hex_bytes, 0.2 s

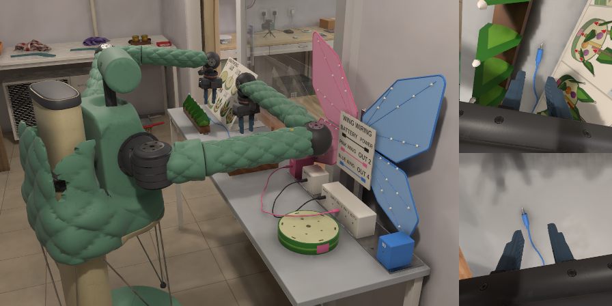R 57 763 1929, 0 100 0, -87 0 -50, 36. L -117 760 2322, -8 100 -4, 90 9 43, 30. Base. Camera 859, -1 41 91, 100 2 0

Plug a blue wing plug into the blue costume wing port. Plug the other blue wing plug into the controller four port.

78C7488CC7E6810862AB185A8448DC8047EA7C1B91800800800
